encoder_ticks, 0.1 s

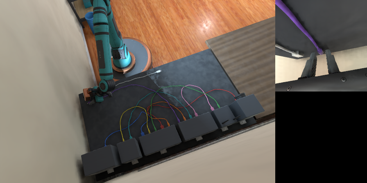R joints -3 -3 127 -62 56 108, 618 -135 21, 28 -72 -64, 93 36 0, 24. Camera 1003 341 1133, -38 -11 -92, -3 99 -11
2015,2014,3494,1346,2685,3282,24

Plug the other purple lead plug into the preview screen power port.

2015,2017,3498,1342,2682,3289,24
